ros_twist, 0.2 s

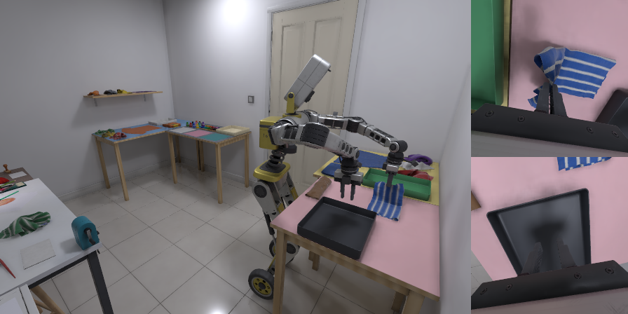R 385 -188 887, 9 -1 -100, 99 -15 9, 30. L 559 104 864, -1 -2 -100, -15 -99 2, 4. Base. Camera 428 -1255 1429, -49 80 -34, 86 51 -2

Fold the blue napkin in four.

right_twist: {linear: {x: 0.000, y: 0.000, z: 0.000}, angular: {x: 0.00, y: 0.00, z: 0.00}}
right_gripper: {position: 0.030}
left_twist: {linear: {x: -0.009, y: -0.048, z: 0.024}, angular: {x: 0.06, y: 0.00, z: 0.00}}
left_gripper: {position: 0.006}
cmd_vel: {linear: {x: 0.000, y: 0.000}, angular: {z: 0.00}}
